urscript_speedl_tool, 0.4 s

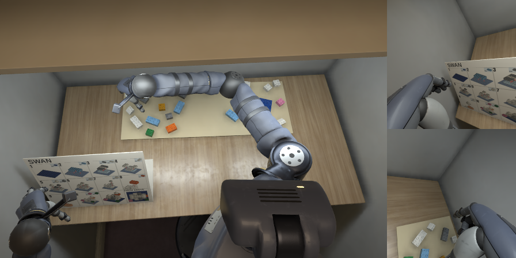R -222 810 442, 0 100 0, -74 0 68, 71, tips 15 -12 123, 15 104 124, 6 44 75, -10 40 69, -21 38 62. L -402 758 59, 0 100 0, 74 0 -68, 96, tips 15 12 123, 21 -106 124, 4 -106 125, -13 -107 122, -28 -104 102. Camera 1098, 2 93 37, 100 -2 0

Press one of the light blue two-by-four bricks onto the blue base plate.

speedl(in_tool([-0.079, -0.014, 0.080, 0.00, 0.00, 0.00]), a=5) # right
rq_move(99) # right
set_thumb([0.000, 0.008, 0.002]) # right
set_index([-0.002, -0.018, 0.001]) # right
set_middle([0.000, 0.000, 0.000]) # right
set_ring([0.000, -0.001, -0.003]) # right
set_little([-0.001, 0.002, -0.004]) # right
speedl(in_tool([0.000, 0.000, 0.000, 0.00, 0.00, 0.00]), a=5) # left
rq_move(0) # left
set_thumb([0.000, 0.000, 0.000]) # left
set_index([0.000, 0.000, 0.000]) # left
set_middle([0.000, 0.000, 0.000]) # left
set_ring([0.000, 0.000, 0.000]) # left
set_little([0.000, 0.000, 0.000]) # left
